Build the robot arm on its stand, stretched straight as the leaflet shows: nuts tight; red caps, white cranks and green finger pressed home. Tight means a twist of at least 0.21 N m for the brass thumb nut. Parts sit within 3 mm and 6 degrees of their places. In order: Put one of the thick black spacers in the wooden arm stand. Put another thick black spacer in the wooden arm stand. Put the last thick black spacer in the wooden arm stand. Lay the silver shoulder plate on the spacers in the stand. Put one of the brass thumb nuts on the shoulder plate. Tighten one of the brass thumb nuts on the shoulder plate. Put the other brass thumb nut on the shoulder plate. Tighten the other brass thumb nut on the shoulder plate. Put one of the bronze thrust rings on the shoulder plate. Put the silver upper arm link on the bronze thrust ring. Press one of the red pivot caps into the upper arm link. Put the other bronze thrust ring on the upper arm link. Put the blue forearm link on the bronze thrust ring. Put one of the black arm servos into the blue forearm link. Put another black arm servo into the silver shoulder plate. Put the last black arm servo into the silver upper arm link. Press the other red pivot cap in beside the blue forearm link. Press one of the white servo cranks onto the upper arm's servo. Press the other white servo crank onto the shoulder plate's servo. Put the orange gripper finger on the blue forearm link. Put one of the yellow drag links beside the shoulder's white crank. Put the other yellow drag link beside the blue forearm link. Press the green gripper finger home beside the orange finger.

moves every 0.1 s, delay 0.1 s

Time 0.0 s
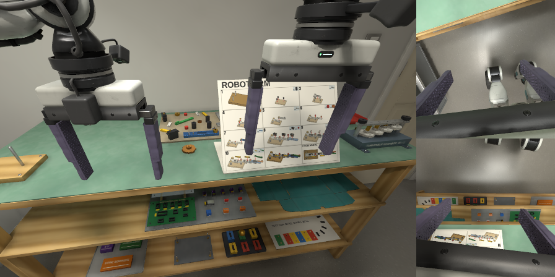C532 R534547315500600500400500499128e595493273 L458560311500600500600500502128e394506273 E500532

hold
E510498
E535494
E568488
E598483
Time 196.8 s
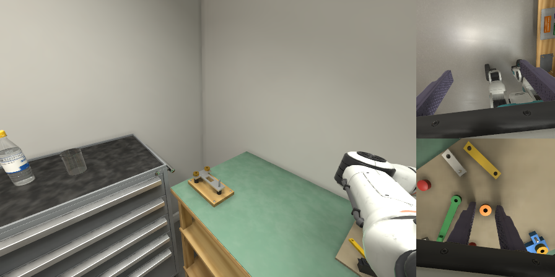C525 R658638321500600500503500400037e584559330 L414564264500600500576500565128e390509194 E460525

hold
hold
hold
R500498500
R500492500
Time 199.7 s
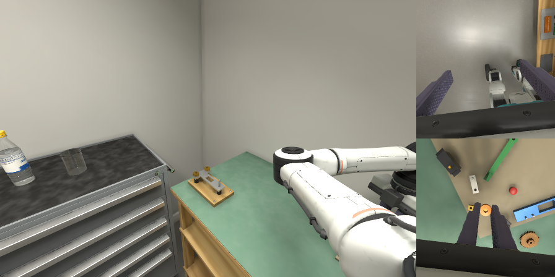C525 R621620340501600500519500402020e549560339 L414564265500600500576500565128e390509194 E460525

R444494530500492501500e450498493
R444494530500492501500
R444495529499493501500
R444495529499493501500
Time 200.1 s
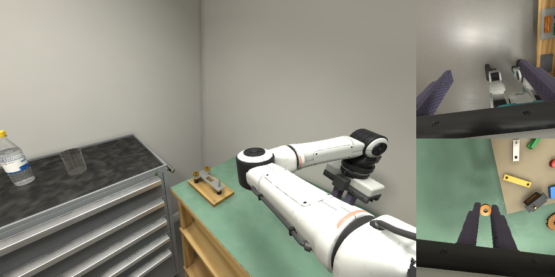C525 R597617353500600500530500405020e526560335 L414564265500600500576500565128e390509195 E460525

R444494531500493501500
R444494530501493501500
R444494530500492500500
R444494530500492500500
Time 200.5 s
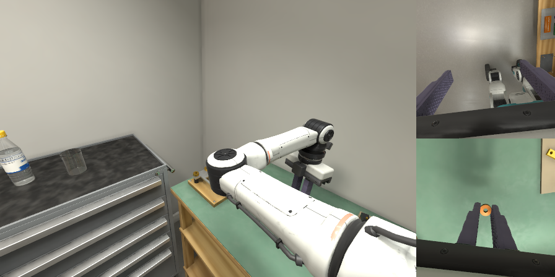C525 R572615365500600500540500408020e509557328 L414564264500600500576500565128e390509194 E460525

R444494530500493501500
R444494530501493501500
R444494530501492501500
R444494530500492501500
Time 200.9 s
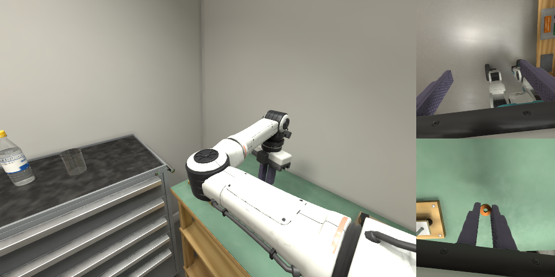C525 R546612378500600500550500414020e499553322 L414564264500600500576500565128e390509194 E460525

R445494530500493500500
R446495530501493500500
R451497527501494501500
R457500523501495501500
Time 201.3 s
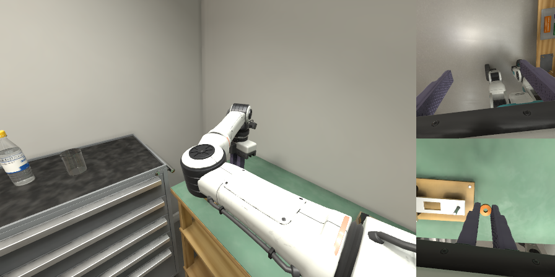C525 R522610391501600499560499420020e497550320 L414564264500600500576500565128e390509194 E460525

R468507518501496501500
R478513513501497501500
R490513507
R497510502
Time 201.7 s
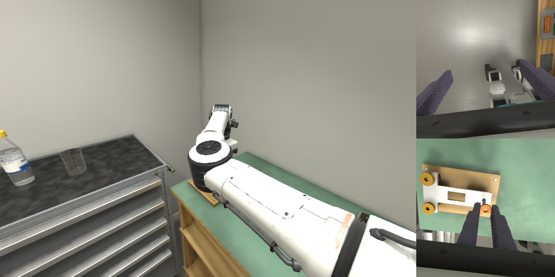C525 R509613397501600499564499423020e500549323 L414564264500600500576500565128e390509194 E460525

R500506500
R501502500
hold
hold
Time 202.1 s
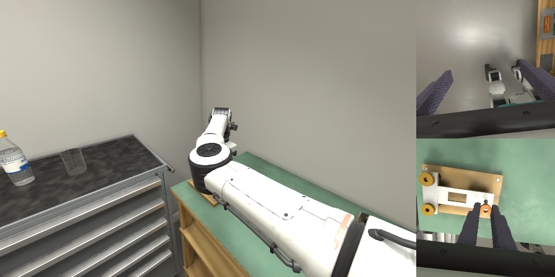C525 R509615398500600500564500423020e501551323 L414564264500600500576500565128e390509194 E460525

R501502500
R501504501
R501505501
R500505500
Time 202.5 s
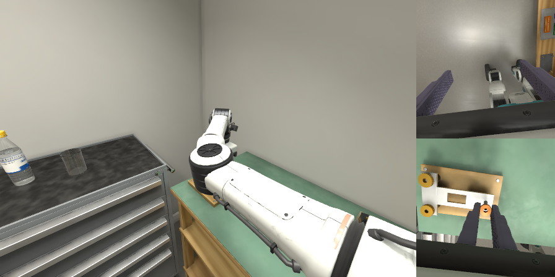C525 R509616398500600500564500423020e501551323 L414564264500600500576500565128e390509194 E460525

R500504500
R500503500
R500502500
hold
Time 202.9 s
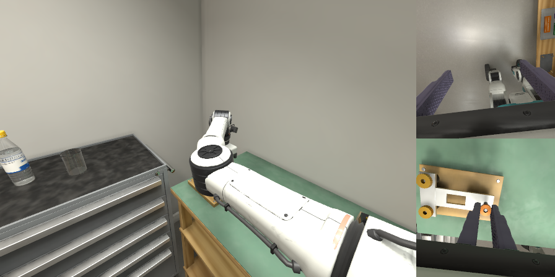C525 R510618398500600500564500423019e501552323 L414564264500600500576500565128e390509194 E460525

hold
hold
R500506500
R500512500
R500516500
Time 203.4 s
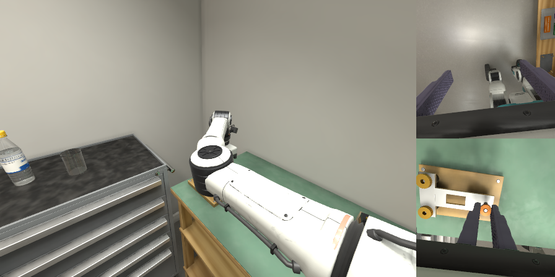C525 R509619398500600500564500423019e501552323 L414564265500600500576500565128e390509195 E460525

R500516500
R500512500
R500507500
hold
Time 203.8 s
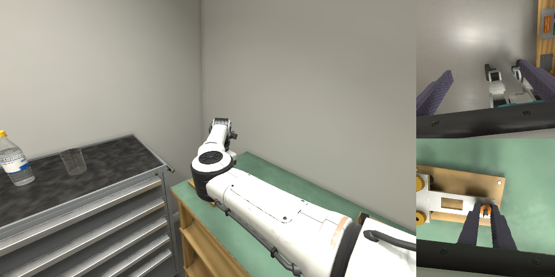C525 R509625398500600500564500423019e501555323 L414564264500600500576500565128e390509194 E460525

hold
hold
R500501500500500500510
hold
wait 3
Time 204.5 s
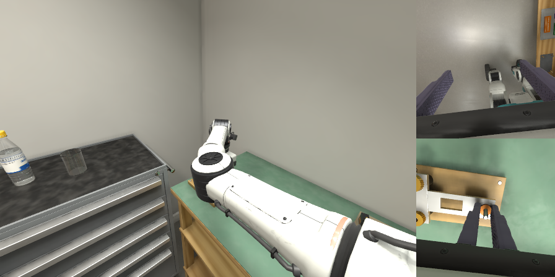C525 R509626398500600500564500423021e501556323 L414564265500600500576500565128e390509195 E460525

hold
R500495500
R500488500
R503477498
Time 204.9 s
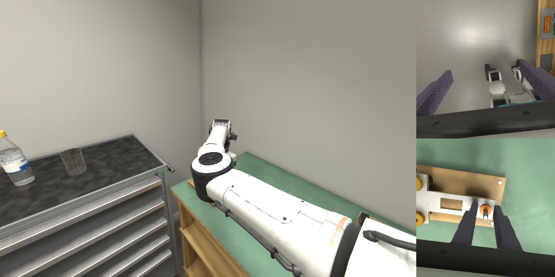C525 R509625398500600500564500423029e501556323 L414564264500600500576500565128e390509194 E460525

R509465493
R522467483e489491492
R539481471
R550495463499501500500
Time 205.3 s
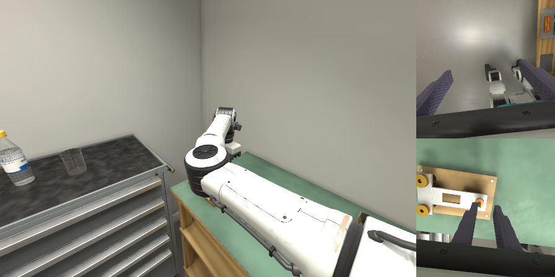C525 R514613394500600501564500423029e498551321 L414564265500600500576500565128e390509195 E460525

R553502460
R554505459499501499516
R554505459
R554505460
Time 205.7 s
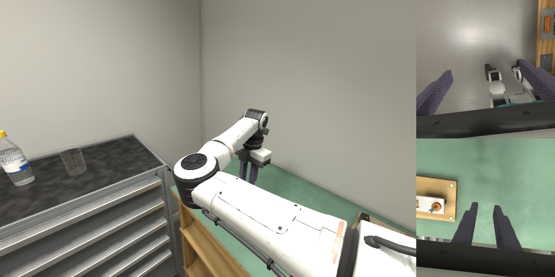C525 R537612378499600501563501422029e494554317 L414564264500600500576500565128e390509194 E460525

R554506460499501500500
R554506460
R555504460499501499500e519499516
R554504460e523494519
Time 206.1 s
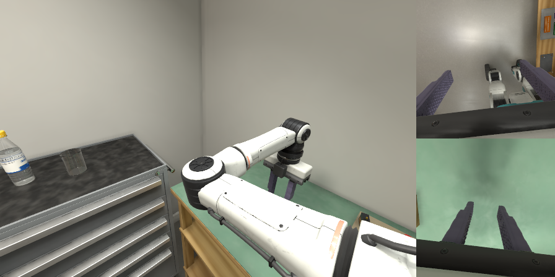C525 R560614361499600501562501422045e498557320 L414564264500600500576500565128e390509194 E460525

R553505460499501499500
R553505460
R554504461499501500500
R554504461
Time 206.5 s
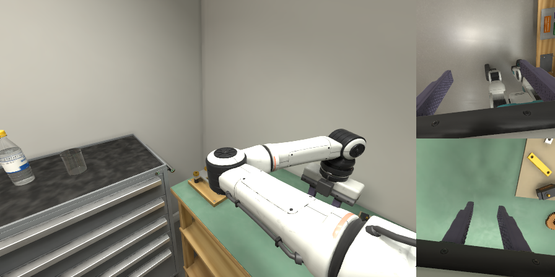C525 R584616344499600501561501421045e511556329 L414564264500600500576500565128e390509194 E460525

R553504460499501499500
R552504461
R552504461500501499500e558506508
R553504461e561505504
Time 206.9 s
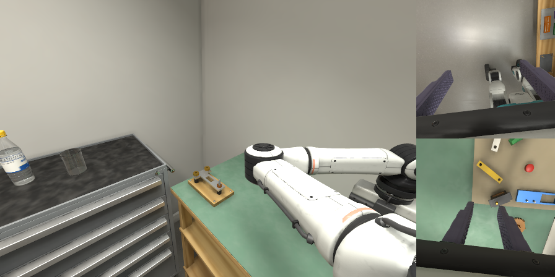C525 R608618327499600500560500420045e534557338 L414563264500600500576500565128e390509194 E460525

R553504461500501499500e562501499
R553504461500502499500e561499494
R553503461e562497488
R553503461e560494483
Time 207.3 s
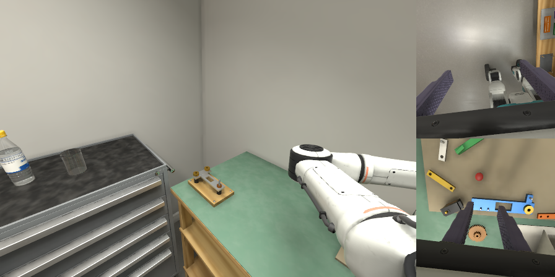C525 R631620310499600500558501419045e562558338 L414564264500600500576500565128e390509194 E460525

R553504461499501499500e558491478
R553504461e556488473
R553504461500501499500
R553504461500501499500
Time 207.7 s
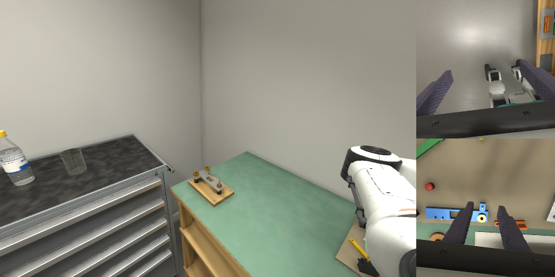C525 R655621293499600500558500418045e589554328 L414564264500600500576500565128e390509194 E460525

R552504461
R549505464500501499500
R545507467
R537511474
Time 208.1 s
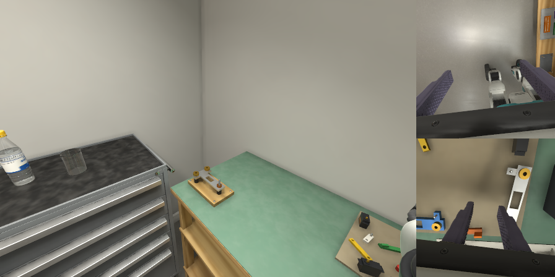C525 R677623277499600500557501418045e611545309 L414564264500600500576500565128e390509194 E460525

R526517482499501498500
R515518491
R506515498
R501509501
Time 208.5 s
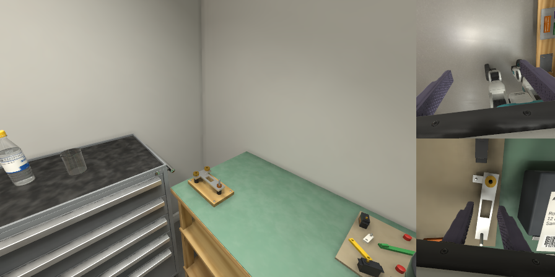C525 R689629268499600500556500417045e621544292 L414564265500600500576500565128e390509195 E460525

R500504501500500500500
R500501501
hold
hold
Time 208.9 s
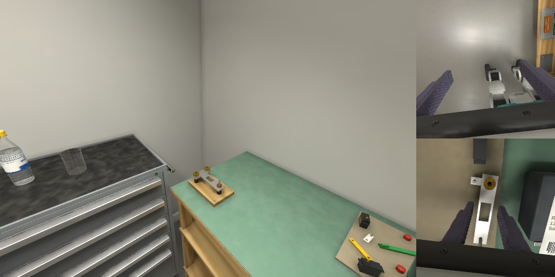C525 R690632268499600500556500417045e621545291 L414564264500600500576500565128e390509194 E460525

R500504501
R500509500
R500512500
R500512500
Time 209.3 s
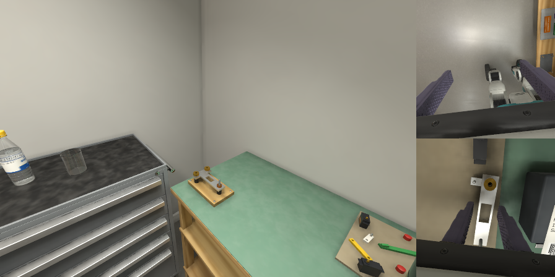C525 R690633268500600500556500417045e621545291 L414564264500600500576500565128e390509194 E460525

R500509500
R500506500
hold
hold
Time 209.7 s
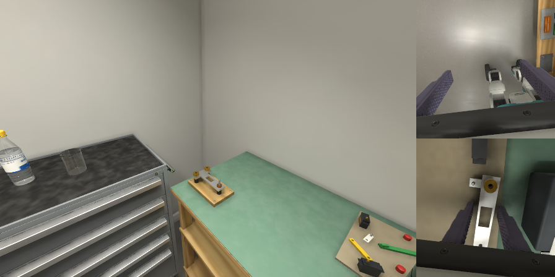C525 R690637268500600500556500417045e622547289 L414564264500600500576500565128e390509194 E460525

R500500500500500500460
R500500500500500500460
R500500500500500500460
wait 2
R500500500500500500471
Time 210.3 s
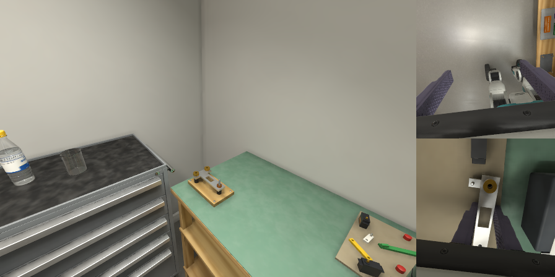C525 R690638268500600500556500417029e622547289 L414564264500600500576500565128e390509194 E460525

hold
R500495500
R500488500
R500477500
R499468500
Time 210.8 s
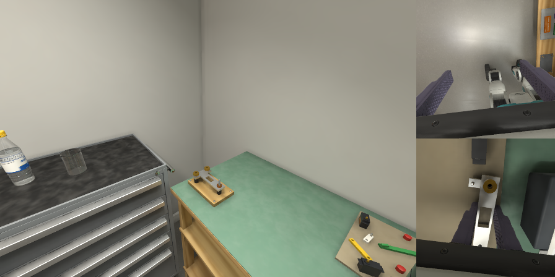C525 R690635268500600500556500417029e621546290 L414563264500600500576500565128e390509194 E460525

R499466500
R500469500
R500477500
R500486500
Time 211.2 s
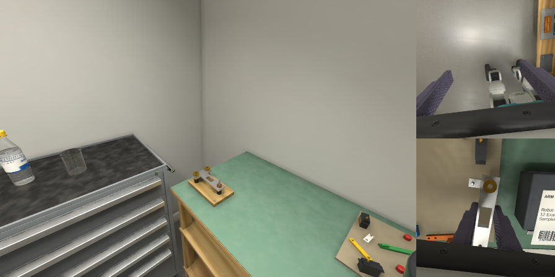C525 R690621268500600500556500417029e620542294 L414564264500600500576500565128e390509194 E460525

R500494500
hold
hold
hold
R496495502500499500500
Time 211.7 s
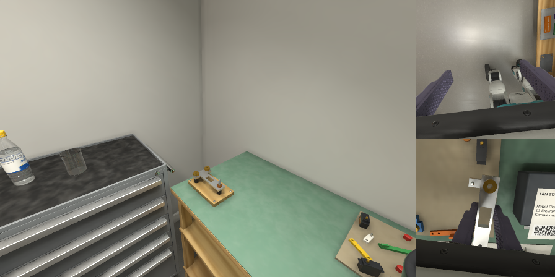C525 R690618268500600500556500417029e620541294 L414563264500600500576500565128e390509194 E460525

R489491507500497500500
R476491517500493500500
R464493527500490500500
R455495533499488500500
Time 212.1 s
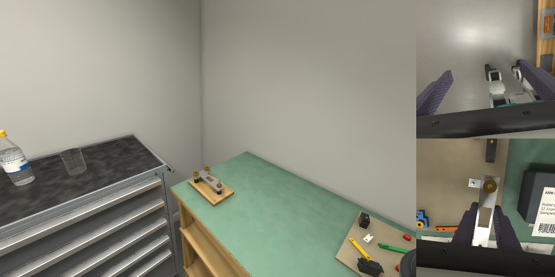C525 R684615272500600500560500420029e616542302 L414563265500600500576500565128e390509195 E460525

R450497536499486501500
R448498537500485502500e455529540
R447498538500485502500e453528534
R447499537500485502500e450522530
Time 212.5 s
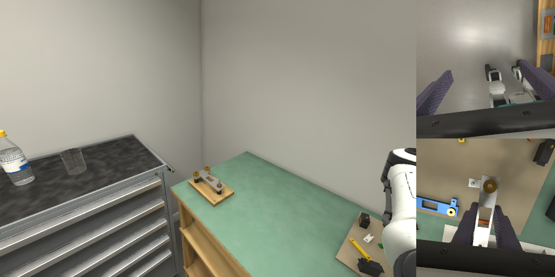C525 R663614286501600500575499434029e597553323 L414564264500600500576500565128e390509194 E460525

R447498538500486502500e447505528
R447498538500486502500e444491526
R448498539501485501500e441486522
R448497538500485501500e439488516
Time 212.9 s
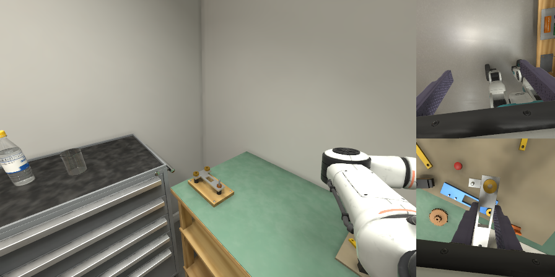C525 R640613302501600499588499452029e573558335 L414564265500600500576500565128e390509194 E460525

R448497538500486501500e437485511
R448497538500486501500
R448497537500485501500
R448498537500485501500
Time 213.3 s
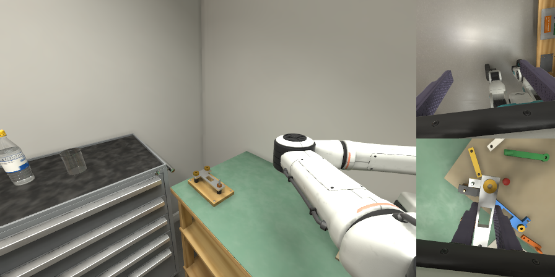C525 R617611319501600500596499473029e545552340 L414563264500600500576500565128e390508194 E460525

R448498538500485501500
R448497537500486501500
R449497537500486501500
R449498538500485501500
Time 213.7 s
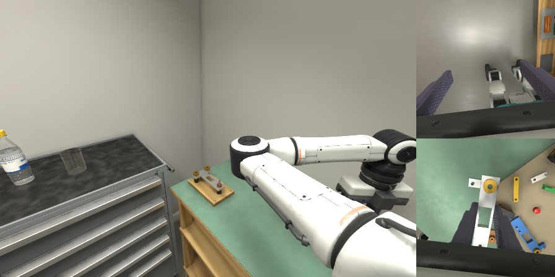C525 R594610335501600500600499495029e519552334 L414563264500600500576500565128e390508194 E460525

R449498538500485501500
R448498537501486501500
R448498537501486501500
R449497537500485500500
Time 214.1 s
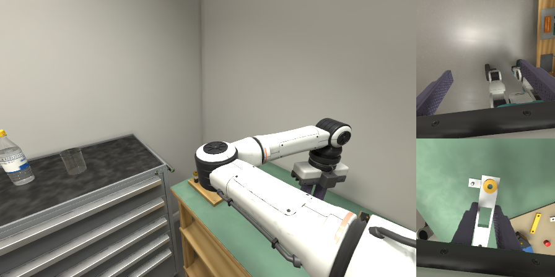C525 R571610351500600500599500517029e502551324 L414563264500600500576500565128e390508194 E460525

R449497537500485500500
R448498538501486501500
R449498538501486501500
R450497537501485501500
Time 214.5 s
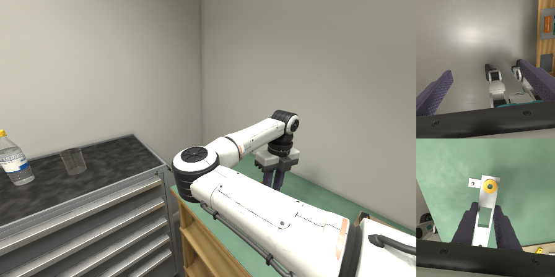C525 R548609367501600499592500538029e493549316 L414563264500600500576500565128e390508194 E460525

R450498536501486501500
R455500533501487500500
R462503529501489500500
R472509522501492501500
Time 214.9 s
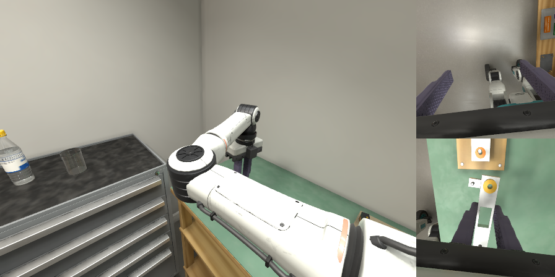C525 R526608382501600499582500557029e492548315 L414563264500600500576500565128e390508194 E460525

R481513515500495501500
R491513507500497501500
R499510502
R501505500
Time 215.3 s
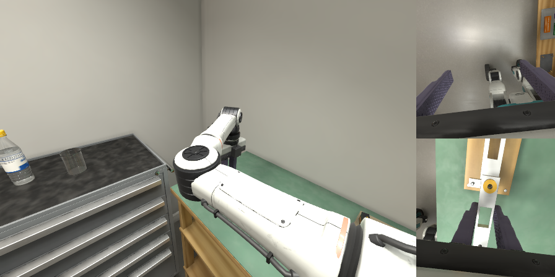C525 R517613389500600499576500564029e494549317 L414563264500600500576500565128e390508194 E460525

hold
R500500500
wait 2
R501501500
R501503500
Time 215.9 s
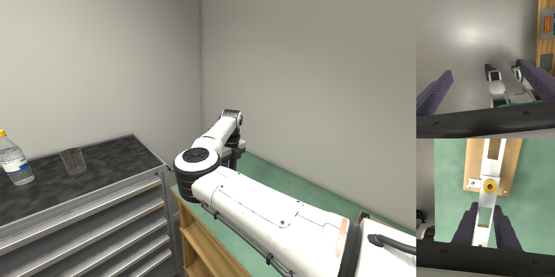C525 R517615389500600500576500565029e494550317 L414563264500600500576500565128e390509194 E460525

R500506500
R500506500
R500504500
hold
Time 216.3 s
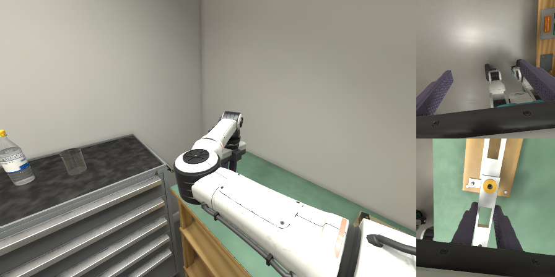C525 R517616389500600500576500565029e494551318 L414563265500600500576500565128e390509195 E460525

hold
R500501500
R500499500
R500497500
R500496500
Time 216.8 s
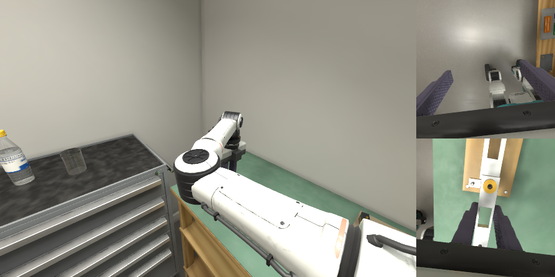C525 R517616389500600500576500565029e494551317 L414563264500600500576500565128e390509194 E460525

hold
hold
hold
hold
R500500500
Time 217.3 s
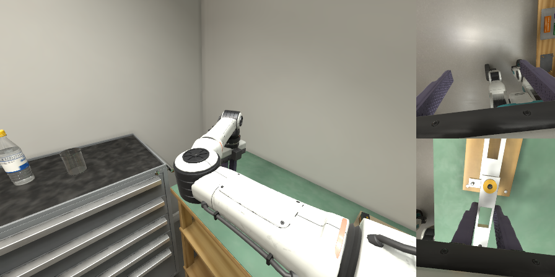C525 R517615389500600500576500565029e494551317 L414563264500600500576500565128e390508194 E460525

R500502500
R500505500
R500504500
hold
hold
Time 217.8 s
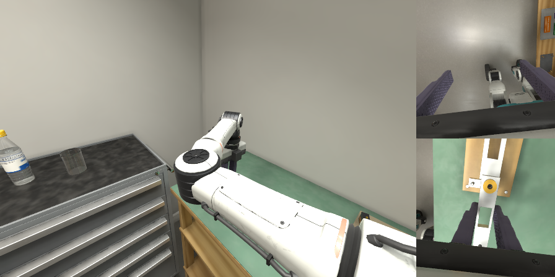C525 R517616389500600500576500565029e494551318 L414563265500600500576500565128e390509195 E460525

R500500500
R500498500
R500496500
R500495500
hold
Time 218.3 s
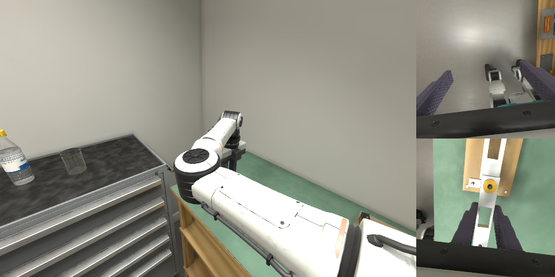C525 R517616389500600500576500565029e494551317 L414563264500600500576500565128e390508194 E460525

hold
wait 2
R499501500
R499503500
R500505499
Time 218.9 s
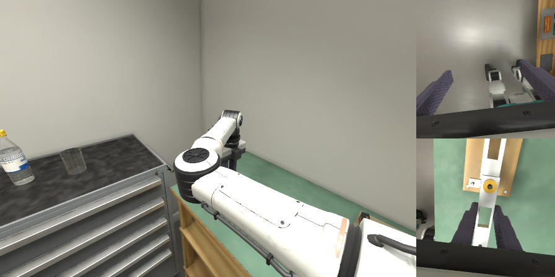C525 R517615389500600500576500564029e494550317 L414563264500600500576500565128e390508194 E460525

R500504499
R500502500
hold
hold
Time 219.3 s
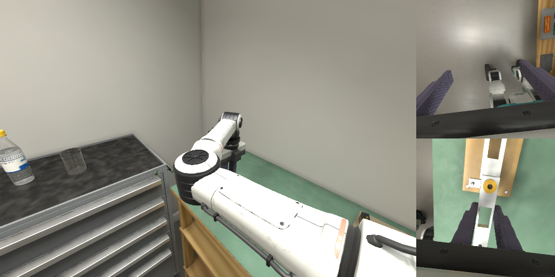C525 R517617389500600500576500564029e494551317 L414563264500600500576500565128e390508194 E460525

R500504500
R500509500
R500513500
R499512500
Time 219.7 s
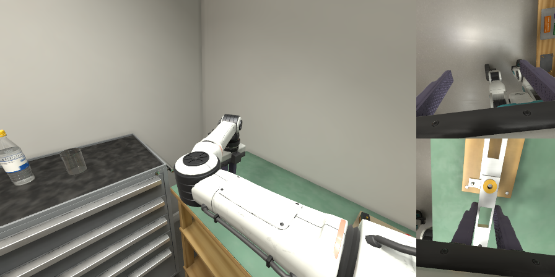C525 R517619389500600500576500564029e494552317 L414563264500600500576500565128e390508194 E460525

R499509500
R499505500
R499502500
hold
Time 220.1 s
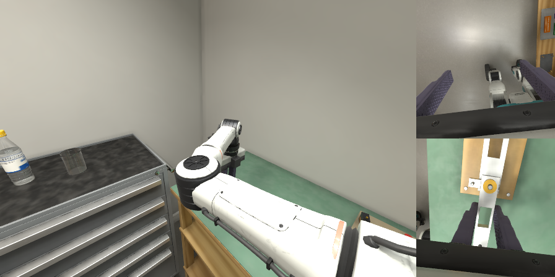C525 R517623389500600500577500564029e494554317 L414563264500600500576500565128e390508194 E460525

hold
R500501500500500500510
R500501500500500500508
hold
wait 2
